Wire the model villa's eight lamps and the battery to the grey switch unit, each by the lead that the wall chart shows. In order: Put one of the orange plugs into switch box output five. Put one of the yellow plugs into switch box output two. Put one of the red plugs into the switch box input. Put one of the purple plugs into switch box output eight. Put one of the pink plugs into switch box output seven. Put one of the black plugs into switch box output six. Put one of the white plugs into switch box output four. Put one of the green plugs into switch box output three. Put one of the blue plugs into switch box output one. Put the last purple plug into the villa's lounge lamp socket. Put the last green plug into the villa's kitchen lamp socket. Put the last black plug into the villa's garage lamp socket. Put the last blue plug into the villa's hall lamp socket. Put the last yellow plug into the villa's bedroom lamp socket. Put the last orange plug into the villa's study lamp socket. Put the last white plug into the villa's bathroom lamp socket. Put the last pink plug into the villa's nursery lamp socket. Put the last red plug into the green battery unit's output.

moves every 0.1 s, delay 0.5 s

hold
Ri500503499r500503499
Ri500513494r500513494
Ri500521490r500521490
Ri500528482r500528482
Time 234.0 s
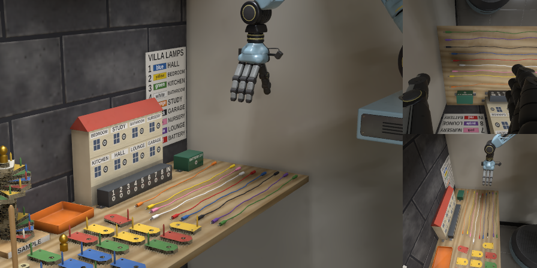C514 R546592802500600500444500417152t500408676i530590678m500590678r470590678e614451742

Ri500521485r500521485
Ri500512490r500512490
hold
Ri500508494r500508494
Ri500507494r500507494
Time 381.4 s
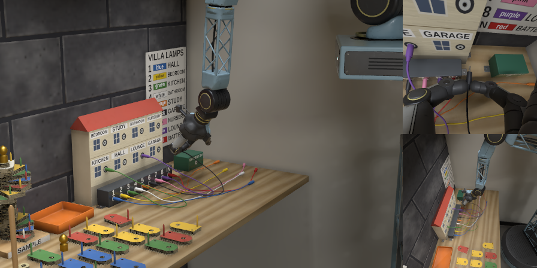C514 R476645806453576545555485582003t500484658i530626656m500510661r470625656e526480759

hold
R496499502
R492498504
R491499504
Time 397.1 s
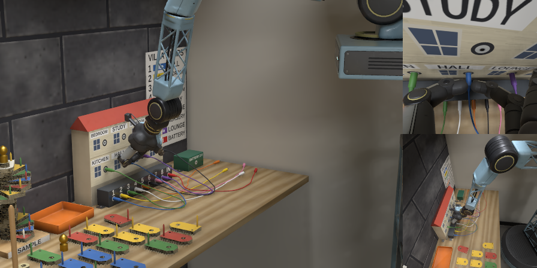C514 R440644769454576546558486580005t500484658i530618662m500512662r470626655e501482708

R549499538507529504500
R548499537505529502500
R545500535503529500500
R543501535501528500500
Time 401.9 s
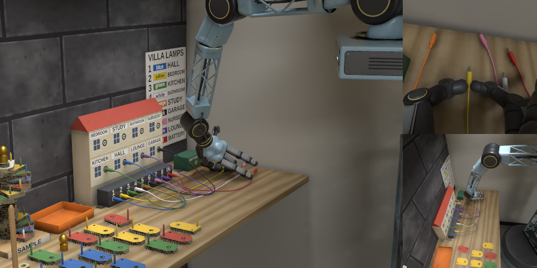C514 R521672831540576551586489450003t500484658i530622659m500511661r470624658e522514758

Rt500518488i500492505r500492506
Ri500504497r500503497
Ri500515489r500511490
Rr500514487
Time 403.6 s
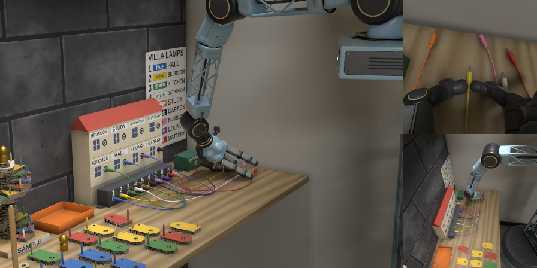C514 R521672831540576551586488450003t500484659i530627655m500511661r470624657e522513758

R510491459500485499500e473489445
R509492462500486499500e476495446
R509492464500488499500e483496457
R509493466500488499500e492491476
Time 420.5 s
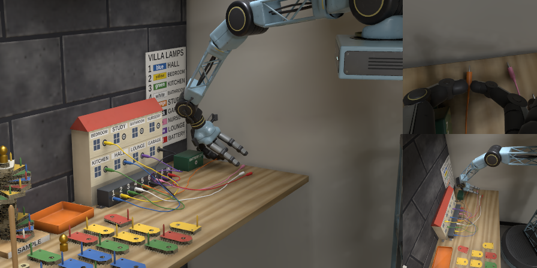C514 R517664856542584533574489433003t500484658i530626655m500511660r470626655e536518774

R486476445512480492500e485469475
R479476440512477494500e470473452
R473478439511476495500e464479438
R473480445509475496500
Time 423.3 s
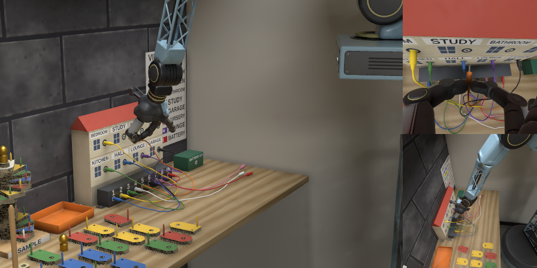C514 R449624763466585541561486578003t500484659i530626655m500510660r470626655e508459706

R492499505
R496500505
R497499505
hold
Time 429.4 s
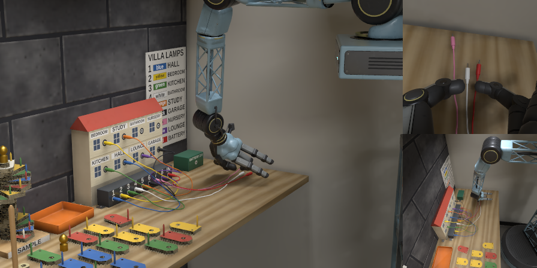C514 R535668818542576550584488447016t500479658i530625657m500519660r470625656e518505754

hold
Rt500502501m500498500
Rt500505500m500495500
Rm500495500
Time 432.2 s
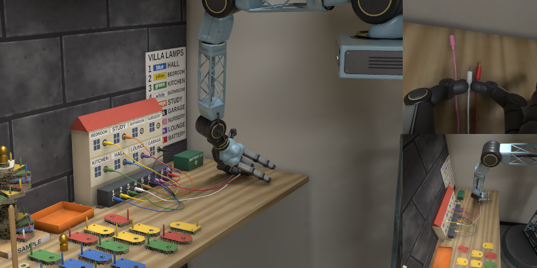C514 R536672820541576550584489448003t500485659i530626656m500511661r470629653e519508754

R487471489500494500500
R477458484500489500500
R468451482500483499500
R463451481500479499500
R459455480500475499500
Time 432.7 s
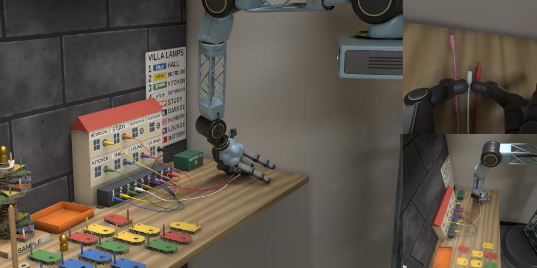C514 R536671819541576550585489448002t500485659i530626655m500511661r470627655e518506753

R457460479500474499500
R457470478500474499500
R458478480500475500500e503473489
R457484480500473500500e510475507
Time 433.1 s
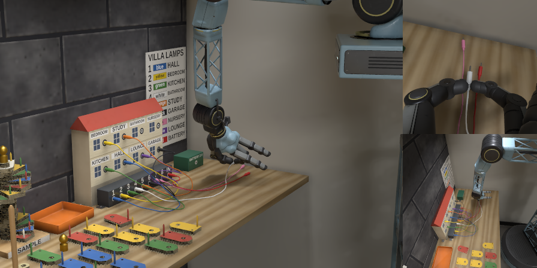C514 R524652812529576558594488468002t500485659i530626655m500511661r470627655e511489738

R453487480500471500500e512478513
R449488477500469500500e510482510
R448487477501469501500e510483510
R449481479500469501500
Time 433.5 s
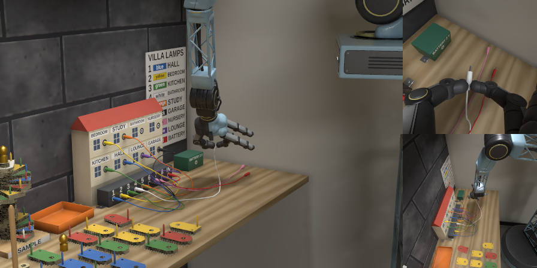C514 R509640805510576564599487500002t500485659i530626655m500510661r470627655e507476723

R451477479500470501500
R451475482500471501500
R452478485500474501500
R460487493500481501500
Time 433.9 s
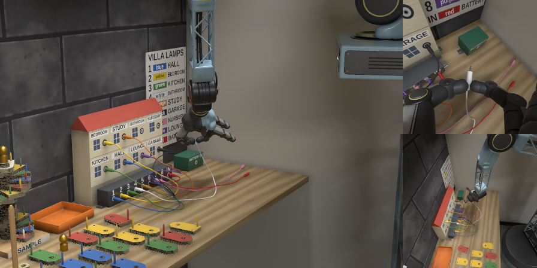C514 R489634796485576563591486539002t500485660i530626655m500510661r470627655e511468726

R472497501499489501500
R485503504
R493502504
hold
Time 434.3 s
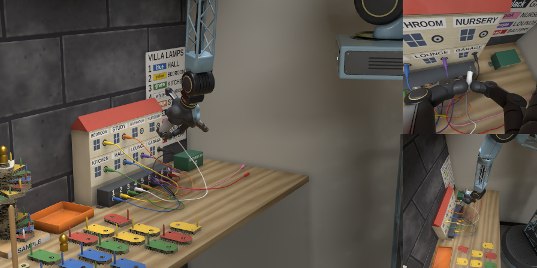C514 R469625787461576552568485571002t500485660i530626656m500510661r470627655e516460730

R500500501
hold
hold
hold
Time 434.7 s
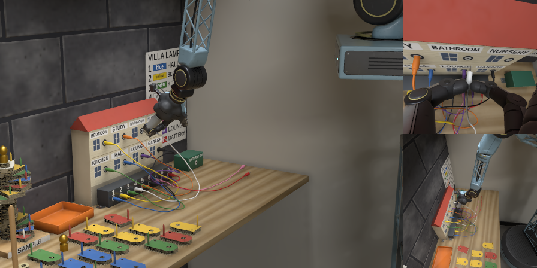C514 R459624786454576546558486580002t500485660i530626656m500510661r470627655e517461733

R495499500
R490499500
R489499501
R493500502
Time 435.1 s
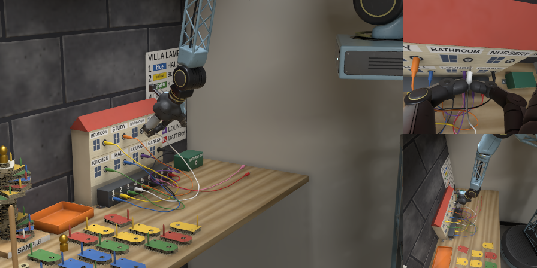C514 R458624787454576546558487580002t500485660i530626656m500510661r470627655e517461734

R497499505
R498500506
hold
R499500503501500500500
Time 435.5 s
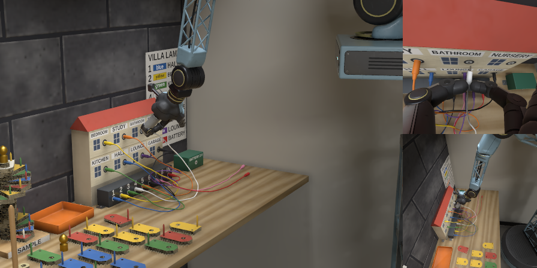C514 R456624787454576546558487580002t500485660i530626656m500510661r470627655e516461733

hold
hold
R498499504500500500500
R496499507
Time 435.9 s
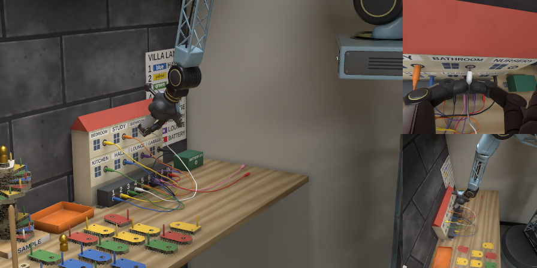C514 R454624788454576546558487580002t500485660i530626656m500510661r470627655e516462733

R494499508
R494500507
R492499507
R491499508
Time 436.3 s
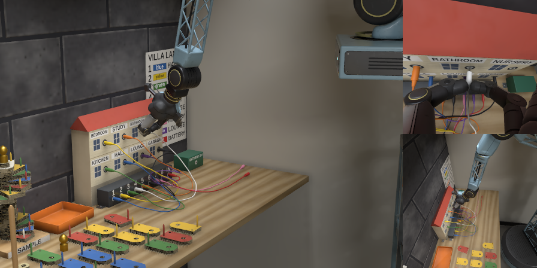C514 R454624788454576546558486580002t500485660i530626656m500510661r470627655e516462733

hold
hold
hold
hold
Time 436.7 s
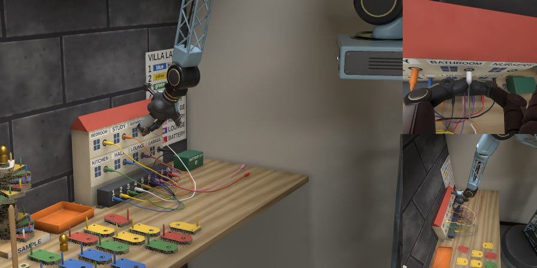C514 R453624789454576546557486581002t500485659i530626656m500511661r470627655e516462733

hold
hold
R499500502t500510494m500484490
R502500501t500499500m500499500
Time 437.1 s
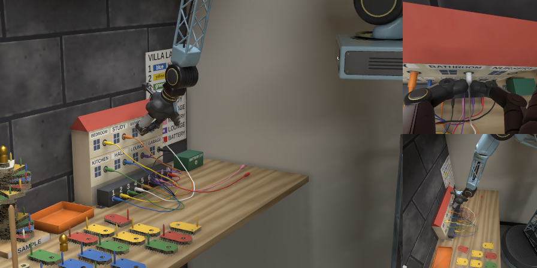C514 R452624790454576546557486581003t500485659i530626656m500511661r470627655e516463733

R502500500m500501500
R502498500t500499500
R505494497t500499500m500502500
R511488495500501500500t500498500m500502500
R526480497501505502500t500495500m500506500e506479492
R539476503503511504500t500494499i500499501m500508499r500499501e507477491
R549482514505518506500t500496499m500506499e502487491
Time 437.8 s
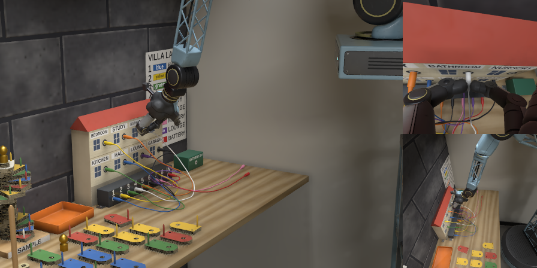C514 R453623790454576546558486580004t500484659i530626656m500511662r470627655e516462733

R553491524507523507500t500499499r500498502
R554498531507526506500
R554499532506527504500
R554499533505528502500
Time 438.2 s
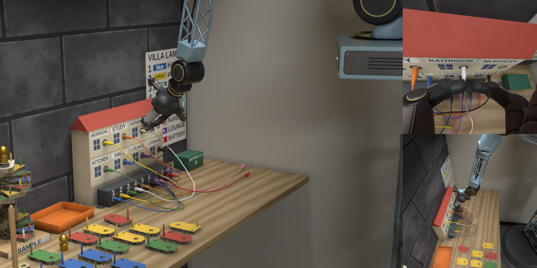C514 R462616790455574550563486576012t500480659i530626656m500516661r470627655e519455731

R553501532503529500500
R552505533501529500500
R551510532500529500500
R550521532498527499500
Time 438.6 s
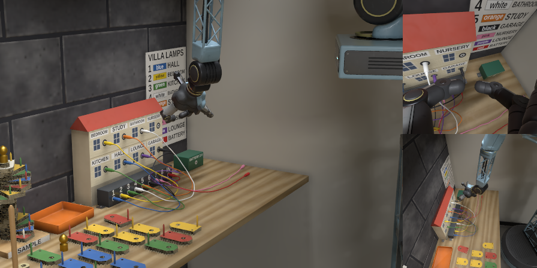C514 R483614801469566569586488550017t500479658i530625656m500519661r470625657e518455730

R545533529497525499500
R538546525495522500500
R533555521494519500500
R530559520494516501500
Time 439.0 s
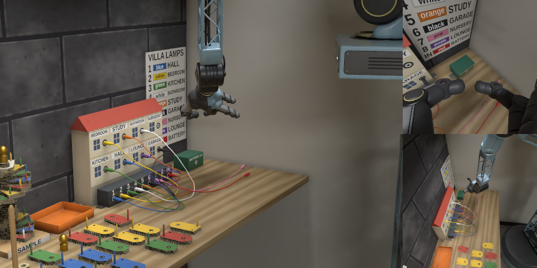C514 R505615815497564576598489514017t500479658i530625656m500519661r470625657e516459731

R528559519494515502500
R527556517494514502500
R524549516494513502500
R518537511496510502500
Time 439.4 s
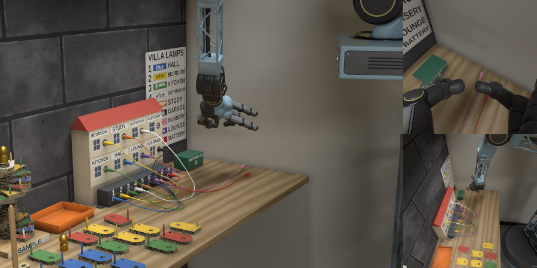C514 R521632825520569570598488484017t500479658i530625656m500519661r470625657e516474741

R511523508497506502500
R505511502
hold
R500500500500500500500
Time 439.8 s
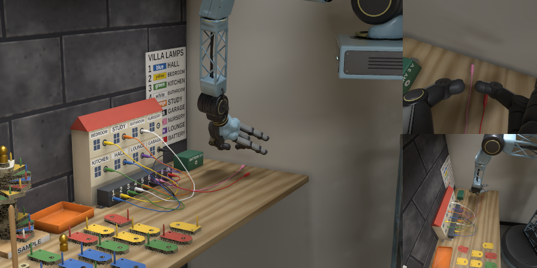C514 R532655832532574559593488465017t500479658i530625656m500519661r470625657e522493757

hold
hold
hold
R501502502500499500500
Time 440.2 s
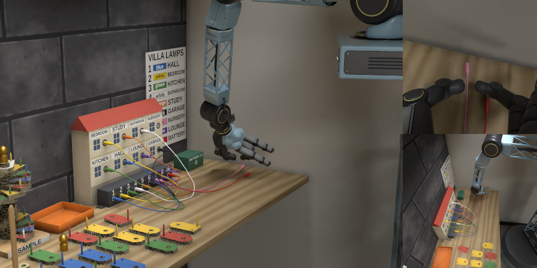C514 R535661834534576555591489460017t500479658i530625656m500519661r470625657e525498762

R503506506
R506512512500498500500
R508516516500497500500
R509519516500496500500
R508519514
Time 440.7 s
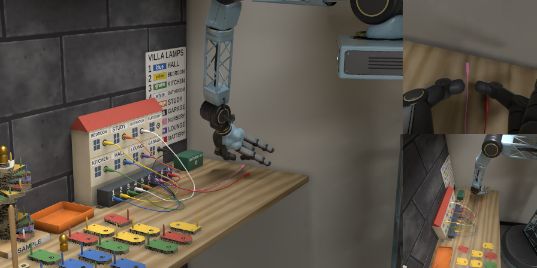C514 R535661834534576555591489460017t500479658i530625656m500519661r470625657e525498762

R505516510500498500500
R502512506
hold
R500502500
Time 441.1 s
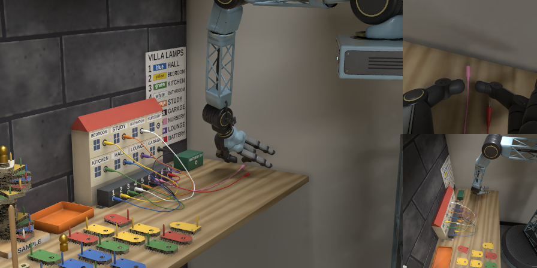C514 R538666839532576556592488463017t500479658i530625656m500519661r470625657e527505765

hold
hold
Rt500503501m500496500
R501502499500500500500t500505501m500494500
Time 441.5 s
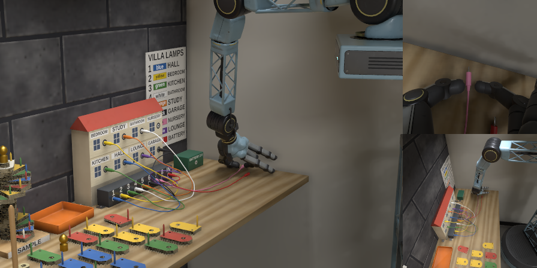C514 R539672843531576557593488465016t500480657i530625656m500519661r470625657e528510766

hold
Rt500504500m500494499
Rt500503500m500494499
Rt500503500
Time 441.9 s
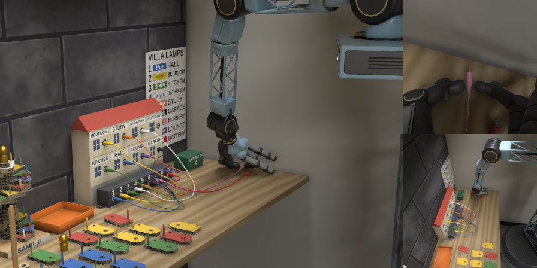C514 R539672843531576557593488465015t500480657i530625656m500518661r470625657e528510766

Rt500501499i500499501m500496498r500499501
Rt500507495i500496503m500486491r500494505
Rt500513491i500492507m500477483r500493506
Rt500516490i500492506m500474481r500493506
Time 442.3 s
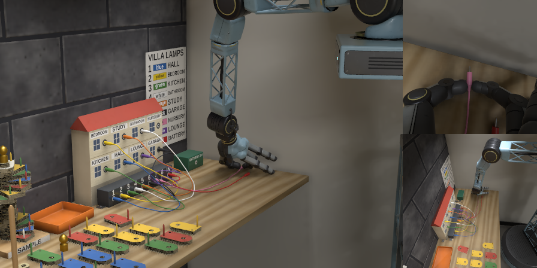C514 R539672843530576557593489465004t500484657i530625656m500512660r470625657e528510766

R500501500t500517490i500492506m500473481r500492506
Ri500492506r500492506
Rt500517489i500492505r500492506
Ri500492505r500492506
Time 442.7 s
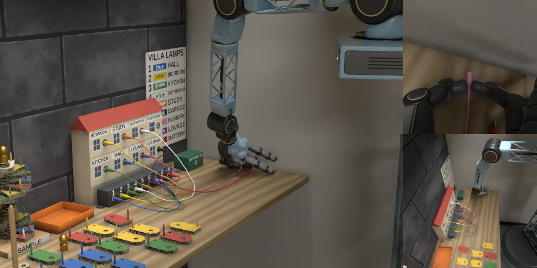C514 R539672843531576557593488465003t500484657i530620661m500511660r470623659e528510766

Ri500492505
Ri500509494r500507494
Ri500515489r500512489
Ri500515489r500512488
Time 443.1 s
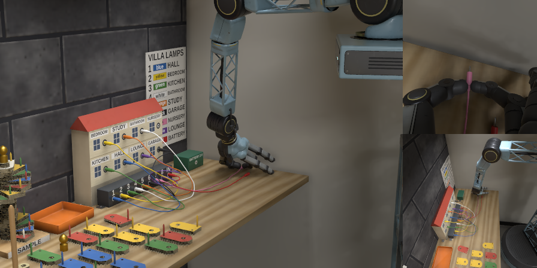C514 R539672843531576557593488465003t500484658i530612667m500511660r470620661e528510766

Ri500512490r500508492
Rr500499500
Rr500498502
Rr500496504
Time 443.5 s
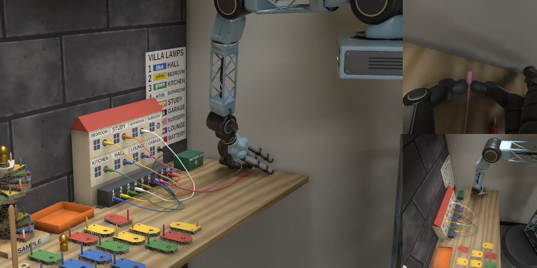C514 R539672843531576556593488465003t500485658i530614665m500511660r470624657e528510766

hold
hold
hold
R499495498
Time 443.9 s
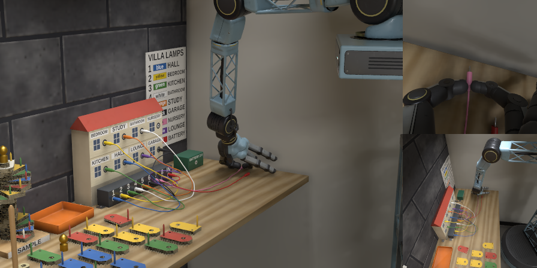C514 R539672843531576557593489465003t500485658i530626656m500511660r470627655e528510766

R497486494500499500500e491487492
R490471489500495500500
R482460484500490500500
R474453482500485499500
R470453480500481499500
R467455480500479499500e495453481
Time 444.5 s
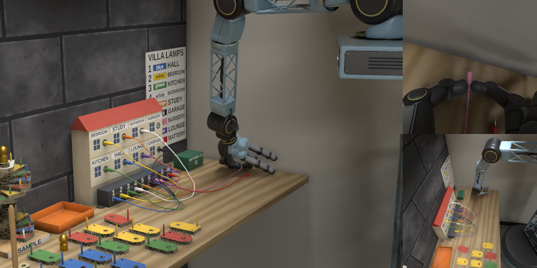C514 R539671842530576557593489465003t500485658i530626656m500511660r470626655e527508765

R466460479500478499500
R462467479500475500500
R458474477500473500500
R456481477500472500500
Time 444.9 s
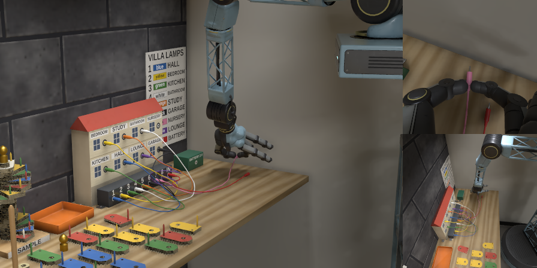C514 R531655836521576561597488481003t500485658i530626656m500511660r470626655e520491754

R455487476500471500500
R455488476500470500500
R455485477500470501500
R456480477500471501500
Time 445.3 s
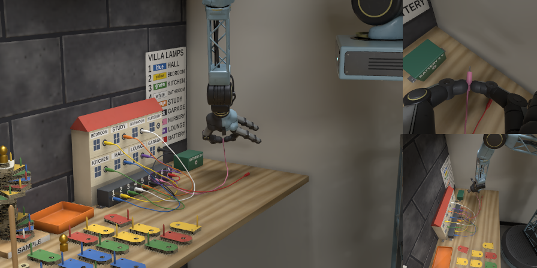C514 R516640827501576565598487513003t500485658i530626656m500511660r470626655e522474751

R457476479500472501500
R457477482500474500500
R459481487500477501500
R467491495500484501500e509496509
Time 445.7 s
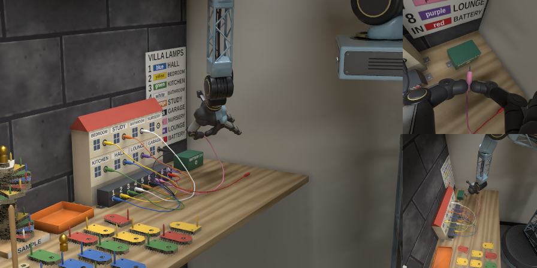C514 R498634817477576560585486551003t500485658i530626656m500511660r470626655e526467753

R478500502
R488504504
hold
hold
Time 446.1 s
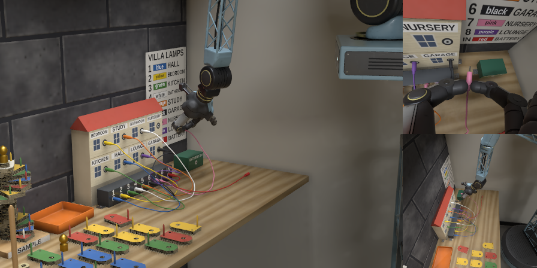C514 R480625808457576548561485578003t500485658i530626655m500511660r470626655e532460756

R501499500500499500500
hold
hold
R495500501
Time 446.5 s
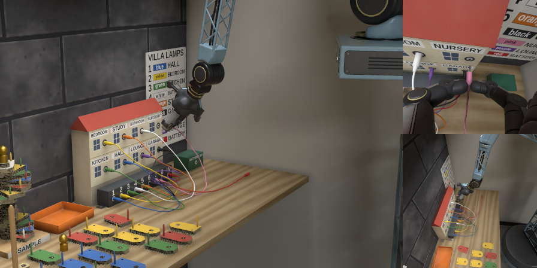C514 R471624808451576543553486584003t500485658i530626656m500511660r470626655e532461757

R491500503
R490501503
R493500504
R495500504
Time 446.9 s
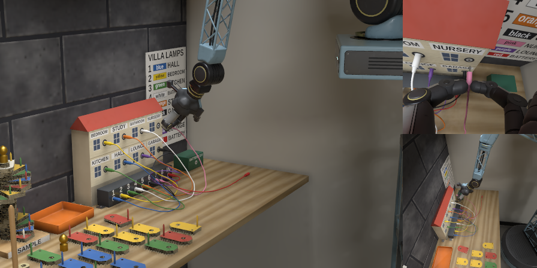C514 R472624808451576543552486584003t500485658i530626656m500511660r470626655e533461757

R497499503
R497500502
hold
hold
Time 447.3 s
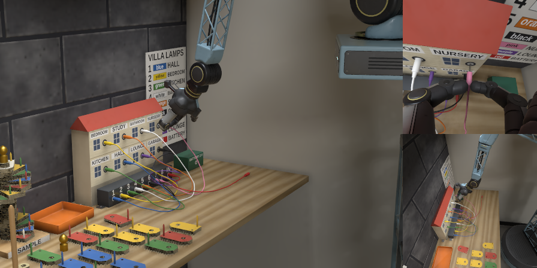C514 R468624809451576543552486584003t500485658i530626656m500511660r470626655e532462757

hold
R497499503
R495498505
R493498506
